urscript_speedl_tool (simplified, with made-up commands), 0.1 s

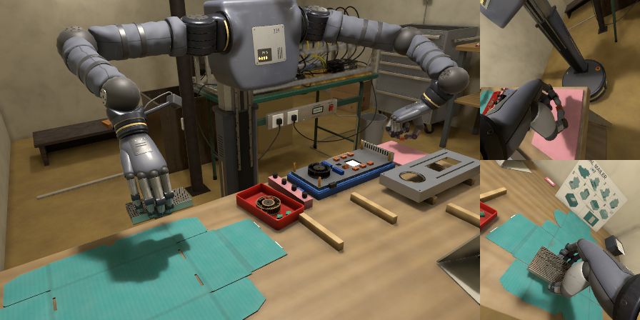R -175 361 590, 1 100 0, 50 0 -87, 52, tips 16 12 125, 21 79 125, 5 79 125, -12 79 122, -28 75 109. L 487 432 1015, 0 100 -1, 92 0 -38, 3, tips 18 -34 106, 18 -59 108, 7 -44 64, -10 -41 56, -22 -41 51. Base. Camera 468, -2 43 90, 100 4 0

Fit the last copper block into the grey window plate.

right: speedl(in_tool([0.000, 0.000, 0.000, 0.00, 0.00, 0.00]), a=5)
right: rq_move(157)
right: set_thumb([0.000, 0.000, 0.000])
right: set_index([0.000, 0.000, 0.000])
right: set_middle([0.000, 0.000, 0.000])
right: set_ring([0.000, 0.000, 0.000])
right: set_little([0.000, 0.000, 0.000])
left: speedl(in_tool([-0.124, -0.100, -0.123, 0.09, -0.15, -0.45]), a=5)
left: rq_move(254)
left: set_thumb([0.000, 0.000, 0.000])
left: set_index([0.000, 0.000, 0.000])
left: set_middle([0.000, 0.000, 0.000])
left: set_ring([0.000, 0.000, 0.000])
left: set_little([0.000, 0.000, 0.000])
set_base([0.000, 0.000, 0.00])
